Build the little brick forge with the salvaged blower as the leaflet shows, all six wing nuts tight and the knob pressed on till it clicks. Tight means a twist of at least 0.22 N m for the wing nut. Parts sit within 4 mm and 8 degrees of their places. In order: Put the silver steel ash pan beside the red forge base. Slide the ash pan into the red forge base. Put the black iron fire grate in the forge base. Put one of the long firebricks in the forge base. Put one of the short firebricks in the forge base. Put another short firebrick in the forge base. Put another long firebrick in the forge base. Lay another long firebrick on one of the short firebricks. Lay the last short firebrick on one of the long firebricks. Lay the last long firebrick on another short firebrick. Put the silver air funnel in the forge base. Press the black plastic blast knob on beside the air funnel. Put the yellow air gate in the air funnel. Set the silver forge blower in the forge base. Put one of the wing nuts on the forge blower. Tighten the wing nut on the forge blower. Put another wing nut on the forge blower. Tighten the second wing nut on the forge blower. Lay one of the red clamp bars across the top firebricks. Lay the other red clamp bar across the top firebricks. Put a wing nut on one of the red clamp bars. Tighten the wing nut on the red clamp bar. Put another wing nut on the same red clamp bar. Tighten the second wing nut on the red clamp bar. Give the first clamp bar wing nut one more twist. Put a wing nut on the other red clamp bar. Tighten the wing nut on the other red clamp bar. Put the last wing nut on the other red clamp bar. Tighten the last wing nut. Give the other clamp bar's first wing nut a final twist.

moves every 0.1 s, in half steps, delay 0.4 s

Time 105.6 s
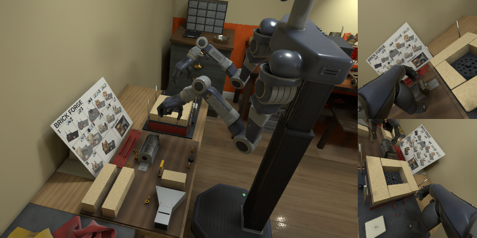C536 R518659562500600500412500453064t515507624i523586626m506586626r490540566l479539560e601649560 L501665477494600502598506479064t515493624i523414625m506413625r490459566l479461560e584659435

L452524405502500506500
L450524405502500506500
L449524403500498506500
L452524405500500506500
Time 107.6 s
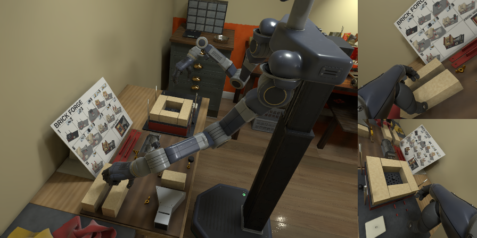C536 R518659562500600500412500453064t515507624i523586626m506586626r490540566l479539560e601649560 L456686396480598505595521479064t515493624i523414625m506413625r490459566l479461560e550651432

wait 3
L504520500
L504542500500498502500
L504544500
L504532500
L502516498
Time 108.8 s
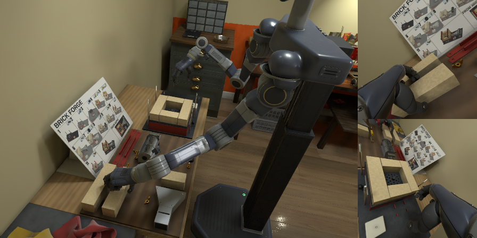C536 R518659562500600500412500453064t515507624i523586626m506586626r490540566l479539560e601649560 L457695397479598504596521479064t515493624i523414625m506413625r490459566l479461560e553653432

hold
L502498500
L502496500
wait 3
Lt500495500i500505500m500505500
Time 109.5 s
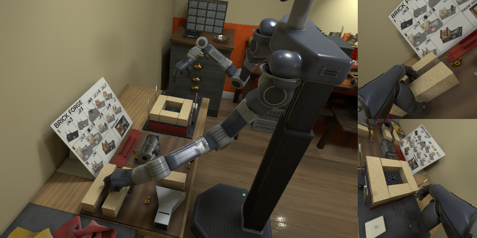C536 R518659562500600500412500453064t515507624i523586626m506586626r490540566l479539560e601649560 L457695397479598504596521480064t515493624i523414625m506413625r490459566l479461560e553653432

hold
Lt500495500i500505500m500505500
Lt500495500i500505500m500505500
Li500505500m500505500
Lt500496500i500505500m500505500
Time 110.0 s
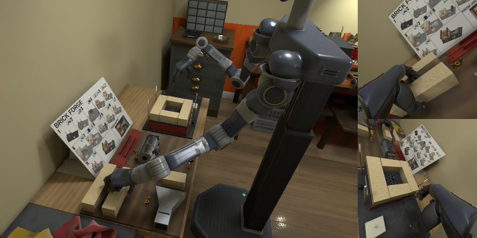C536 R518659562500600500412500453064t515507624i523586626m506586626r490540566l479539560e601649560 L457695397479598504596521479060t515491624i523416625m506416626r490459566l479461560e553653432

Lt500496500i500499500m500500499
Lt500499500i500501500m500501500
Lt501482497i499510498m500509497r500500498l500500498
Lt503466491i498520496m500519495r500500497l500500497
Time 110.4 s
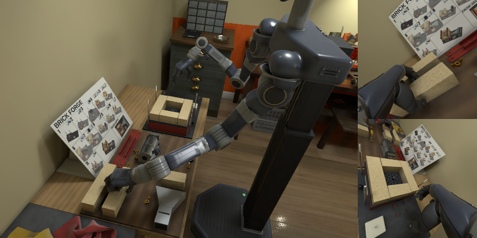C536 R518659562500600500412500453064t515507624i523586626m506586626r490540566l479539560e601649560 L457695397479598504596521480049t515486624i524421626m506421626r490459566l479461560e553653432

Lt505455483i498525494m499525492l501500497
Lm499523492r500500497l501499497
Lt505454482i498526494m499524492r500500497
L502500500502500500500l500500498
Li498526493r500500497l500500498
hold
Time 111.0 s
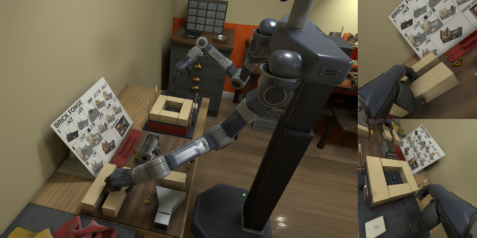C536 R518659562500600500412500453064t515507624i523586626m506586626r490540566l479539560e601649560 L457695397479598504596521479044t515483624i523423625m506423625r490459564l479461557e553653432

Lr500500497l500499498
L502482500
L502450500
L507422516500508502500r499499498l500499499
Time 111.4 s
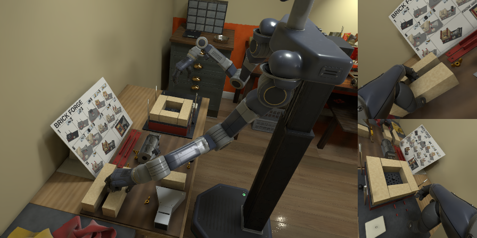C536 R518659562500600500412500453064t515507624i523586626m506586626r490540566l479539560e601649560 L457695397480598505596521480044t515482624i524424626m506423625r490459560l479460554e553653432

L521416543500518502500e499494514
L530428564500526500500
L535446578500534500500
L538460584500538500500t505453481i497525493r500498499l500499499
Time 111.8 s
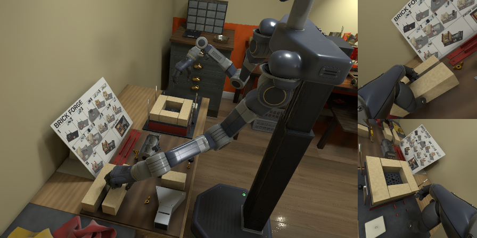C536 R517659562500600500412500453064t515507624i523586626m506586626r490540566l479539560e601649560 L457689397480598505595521479044t515483624i524424625m506424625r490459558l479460552e552652432

L538462586500538500500
L536462586500538500500
L538462586502536500500e507500514
L540462586502536500500e503498516
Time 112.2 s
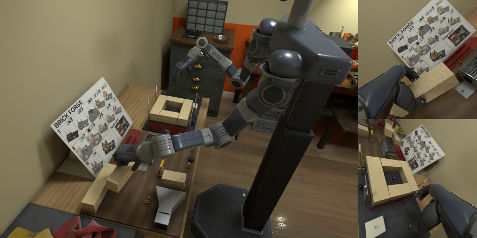C536 R518659562500600500412500453064t515507624i523586626m506586626r490540566l479539560e601649560 L464675412481598509589521459044t515483625i524424625m506424625r490459557l478459552e555653434

L538460588502538500500e501496514
L538462586500538500500e497494514
L538462586500538500500e495492516
L536462586502538500500e491492519
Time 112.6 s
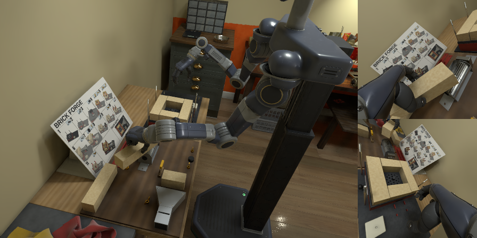C536 R517659562500600500412500453064t515507624i523586626m506586626r490540566l479539560e601649560 L472667431484598514574521436044t515483625i523424625m505424625r490457556l478458551e558654436

L536462584502536500500e489488523
L538462584500536500500e488486525
L538460586500536500500e486484527
L538462584502536500500e484482527
